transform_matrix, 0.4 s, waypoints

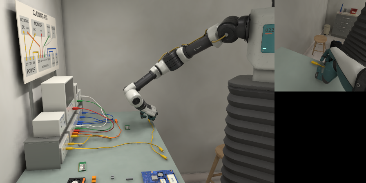R 14 -621 30, -37 -36 -86, -71 71 0, 10, tips 17 29 107, 18 65 108, 7 43 74, -10 40 66, -21 39 59. Base. Camera 1089 73 470, -79 -57 -21, -58 81 0
matrix: -0.605 -0.707 -0.367 0.014 -0.608 0.707 -0.361 -0.621 0.515 0.004 -0.857 0.030; gripper: 0.010; thumb: 0.017 0.029 0.107; index: 0.018 0.065 0.108; middle: 0.007 0.043 0.074; ring: -0.010 0.040 0.066; little: -0.021 0.039 0.059
base: 0.000 0.000 0.000

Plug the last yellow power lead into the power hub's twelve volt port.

matrix: -0.634 -0.672 -0.382 -0.011 -0.578 0.740 -0.344 -0.629 0.514 0.003 -0.858 -0.004; thumb: 0.018 0.029 0.107; index: 0.017 0.064 0.108; middle: 0.007 0.044 0.074
